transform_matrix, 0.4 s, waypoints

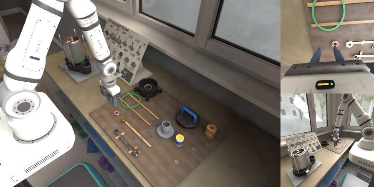R 416 -10 78, 1 1 -100, 0 -100 -1, 42. Base. Camera 45 -650 809, 49 55 -68, 74 -67 -1
matrix: 1.000 -0.002 0.007 0.416 -0.002 -1.000 0.010 -0.010 0.007 -0.010 -1.000 0.078; gripper: 0.042
base: 0.000 0.000 0.000

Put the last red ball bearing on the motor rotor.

matrix: 1.000 -0.002 0.008 0.413 -0.002 -1.000 0.003 -0.044 0.008 -0.003 -1.000 0.057
